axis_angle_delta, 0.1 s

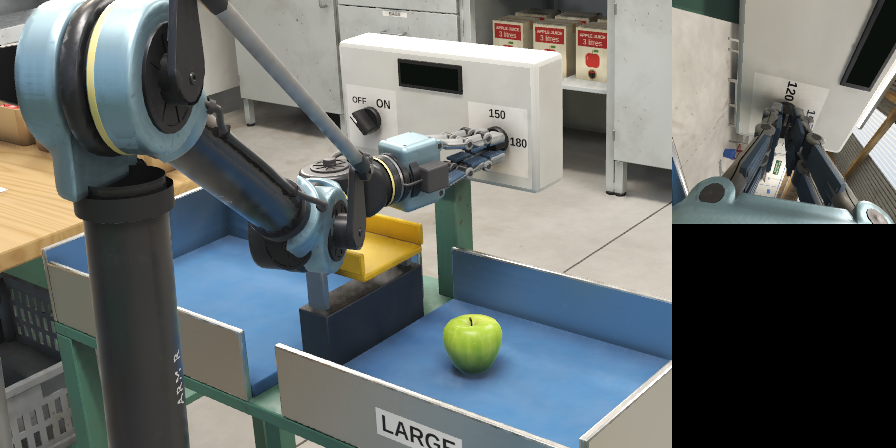R 645 603 250, 81 59 0, 1 -1 100, 12. Camera 413 -796 698, 2 93 -36, 100 -5 -8

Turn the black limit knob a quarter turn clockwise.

position: 0.0 0.0 0.0; rotation: 0.71 0.70 0.00 6.0; gripper: 0.0
